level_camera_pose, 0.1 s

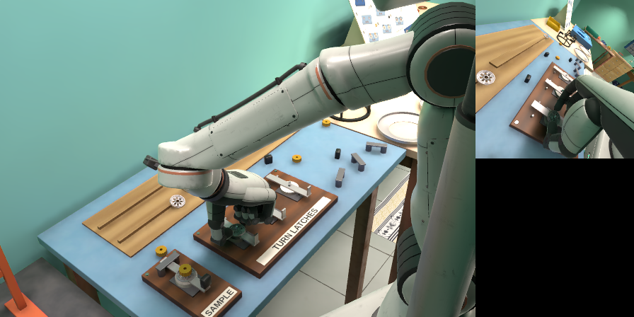R -30 705 745, 0 100 0, 66 0 75, 15, tips 24 40 155, 25 91 156, 9 63 94, -14 59 84, -31 57 76. Base. Camera 736, -2 57 82, 100 4 0
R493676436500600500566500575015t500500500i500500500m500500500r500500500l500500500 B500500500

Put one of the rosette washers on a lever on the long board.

R492676436500600500566500575001t500503499i501496498m500500498r500501497l500501499
